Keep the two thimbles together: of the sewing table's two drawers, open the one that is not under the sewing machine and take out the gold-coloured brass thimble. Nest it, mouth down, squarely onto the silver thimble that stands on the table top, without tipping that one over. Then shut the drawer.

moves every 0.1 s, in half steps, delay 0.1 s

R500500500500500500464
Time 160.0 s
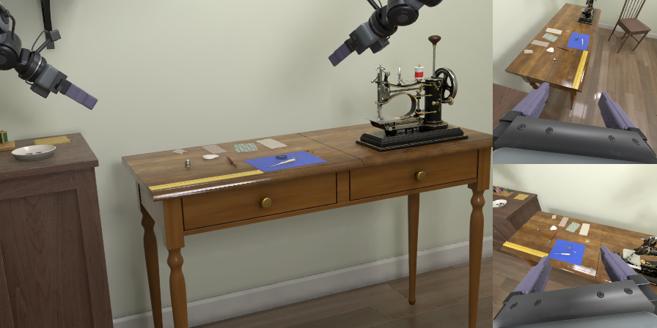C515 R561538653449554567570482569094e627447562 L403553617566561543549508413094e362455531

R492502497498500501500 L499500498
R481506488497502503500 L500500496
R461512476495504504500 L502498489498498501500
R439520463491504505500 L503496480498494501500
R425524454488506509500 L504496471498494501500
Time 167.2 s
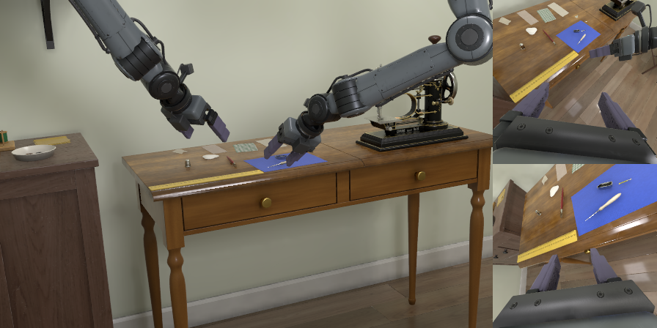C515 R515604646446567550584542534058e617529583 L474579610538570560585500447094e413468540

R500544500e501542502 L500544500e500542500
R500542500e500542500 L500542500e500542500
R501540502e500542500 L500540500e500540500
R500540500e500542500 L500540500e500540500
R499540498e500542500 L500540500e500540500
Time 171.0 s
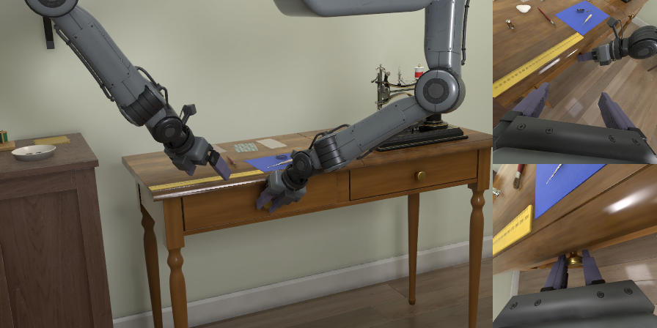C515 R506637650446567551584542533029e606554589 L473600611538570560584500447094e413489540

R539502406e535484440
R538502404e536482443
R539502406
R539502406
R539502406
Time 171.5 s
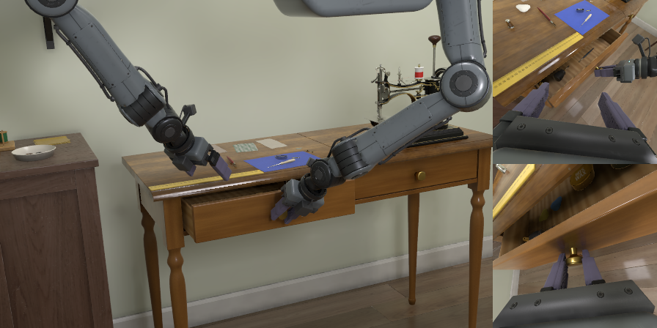C515 R516637626446567551584542533029e615549575 L473600610538570560584500446094e413489540

R538502404
R539502406
R539502406
R537502411e518474457
R532502426
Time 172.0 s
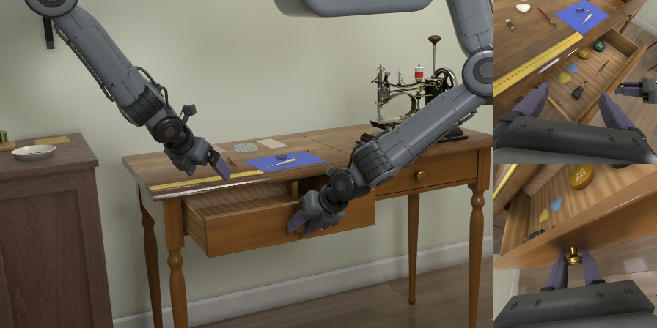C515 R525637602446567551584543533029e621543564 L473600611538570560584500446094e413489540

R524502446
R515502471
hold
hold
hold
R506502493 L503508497495504504460
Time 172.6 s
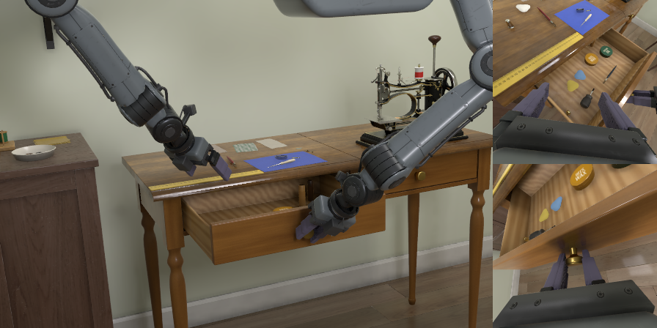C515 R527637596446567551584543533029e622541561 L473600610538570560585500447094e413489540

L503518497491510510460
L505526496489514515460
L506532493486518518500
L504534494482520520500
L504534494482520520460
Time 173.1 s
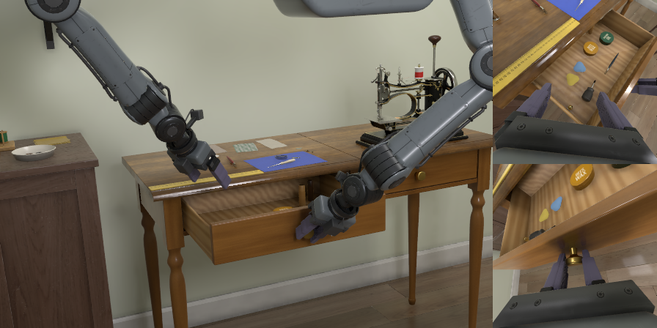C515 R527637596446567551584543533029e622541561 L474606609535581548577504436072e413493544

L504534494483520522471
L503534492483520522500
L503532492482520520500
L503532492482520520500
L502532495483518522500
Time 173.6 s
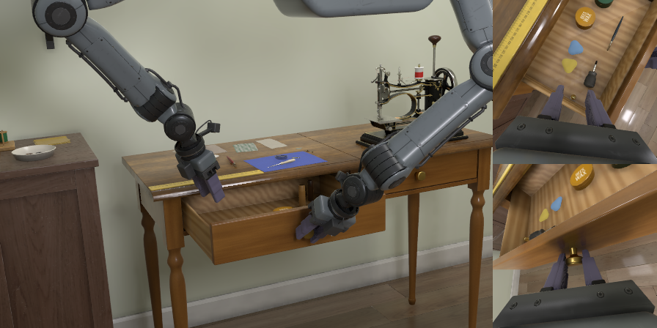C515 R527637596446567551584543533029e622541561 L475615608525593527562506422036e414500553

L502532495484518521500
L502532495482520520500
L502532493482520520500
L502530495484518519500
L503528492486516518500
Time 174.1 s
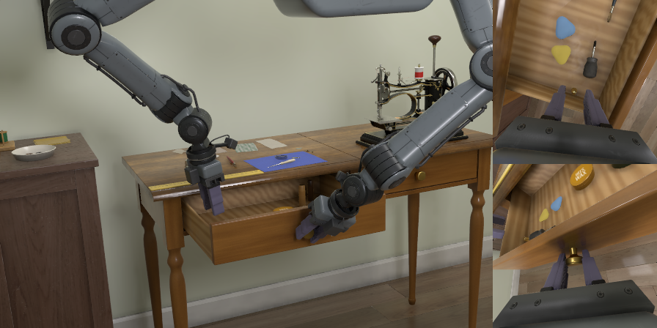C515 R527637596446567551584543533029e622541561 L474624607510599509546503411036e418510566

L503520497489514515500
L501514497491510510500
L501508497493506505500
hold
L504500499500500500500
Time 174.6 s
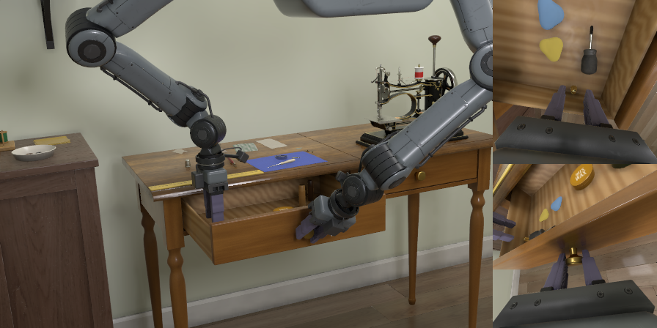C515 R527637596446567551584543533029e622541561 L474628607500600500536500407036e421515573

hold
L501504497
L496524495
L493546494
L493550494
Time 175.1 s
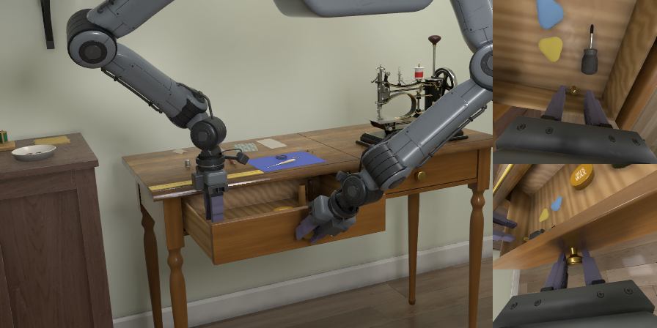C515 R527637596446567551584543533029e622541561 L474632606500600500537500407036e422517573

L496544495
L497534497
L497526497
L499516498
hold
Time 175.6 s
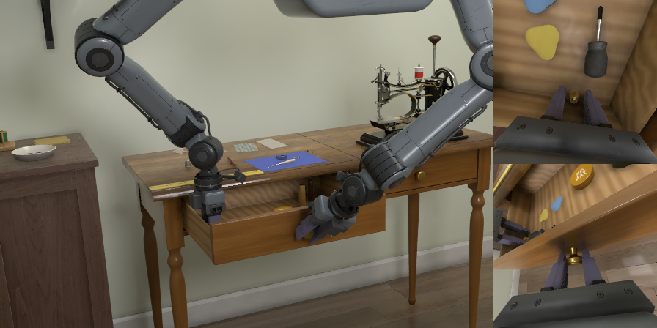C515 R527637596446567551584543533029e622541561 L472642606500600500537500407036e425520574

hold
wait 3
L503500497
hold
hold
hold
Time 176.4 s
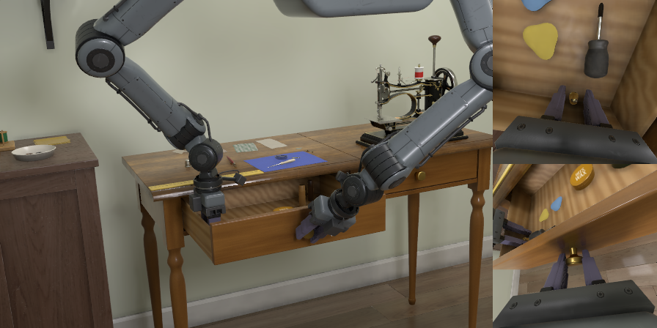C515 R527637596446567551584543533029e622541561 L472642605500600500537500407036e424520574

L504500499500500500476
hold
hold
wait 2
L501502497
hold
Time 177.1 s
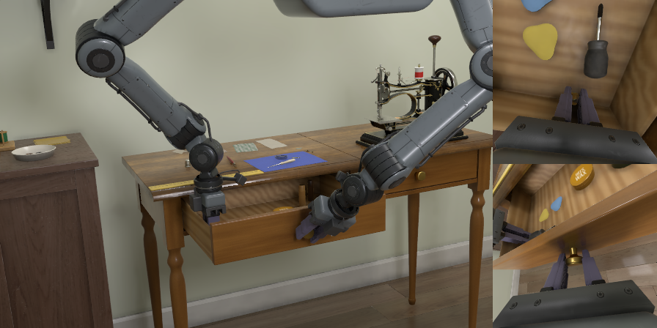C515 R527637596446567551584543533029e622541561 L472642605500600500537500407016e425520574

hold
L509488501
L519466506
L530442510
L534420511
L529406508
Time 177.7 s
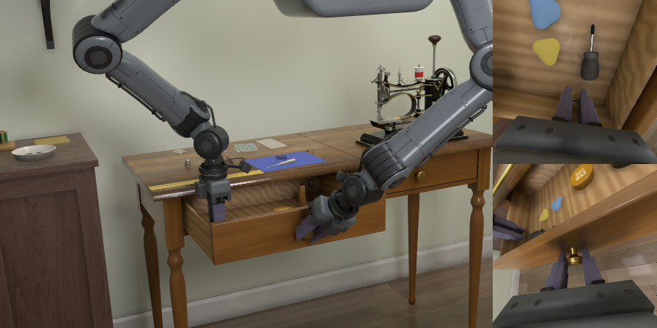C515 R527637596446567551584543533029e622541561 L478629607500600500537500407016e422517574

L514398503
L501398508
L493400520498498501500
L484420542498492501500e487462533
L471450569498484501500
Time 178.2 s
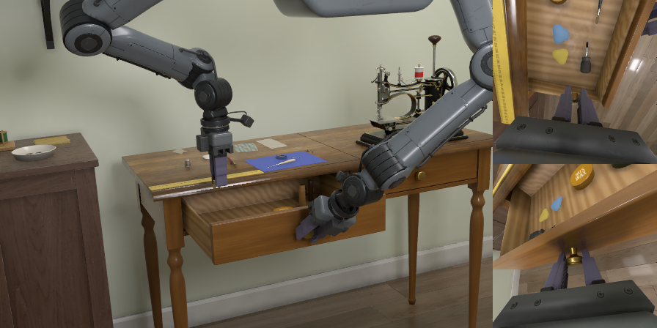C515 R527637596446567551584543533029e622541561 L477603613500600500539500408016e417507577

L464474591500478500500
L462488598500476500500
L462498598500476500500
L462504598500476500500
L460508598500476500500
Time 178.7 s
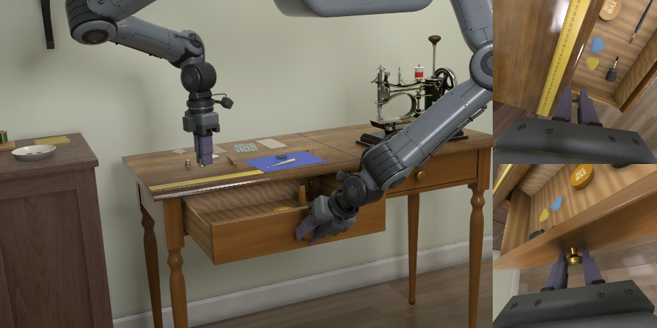C515 R527637596446567551584543533029e622541561 L466600639500600500558500419016e420505589

L460510598500476500500
L462510596502476499500
L462510596503476501500
L461510594501476502500
L465508593500478500500
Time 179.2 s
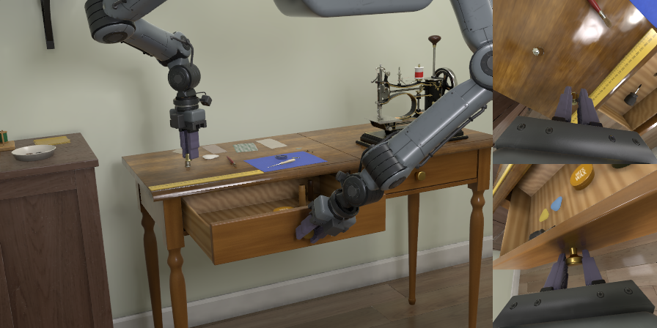C515 R527637596446567551584543533029e622541561 L455602666500600500575500434016e428506604

L470508580500480500500
L476508560501484502500
L484506536501490502500
L494502513
hold
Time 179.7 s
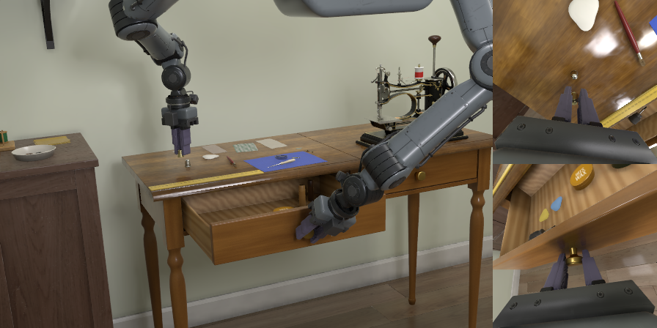C515 R527637596446567551584543533029e622541561 L449603681500600500583500444016e436505615

hold
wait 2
L500502500
hold
L502502499
hold
